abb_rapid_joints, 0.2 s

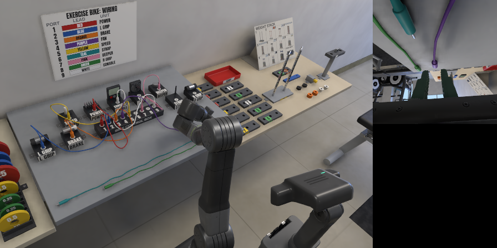R joints 17 24 95 -58 61 -75, 470 -335 49, -2 -77 -64, 100 -3 0, 21. Torso joints 220. Base. Camera -215 483 974, 54 -50 -68, -60 -79 12
MoveAbsJ [17.1,23.8,95.4,-58.0,60.6,-74.8], vmax, fine, tool0;
g_MoveTo 21.4;
Set_torso [219.9];
Set_base [0.0,0.0,0.0];

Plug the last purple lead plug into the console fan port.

MoveAbsJ [17.5,24.1,95.4,-58.2,60.2,-74.7], vmax, fine, tool0;
Set_base [-0.1,0.0,0.0];
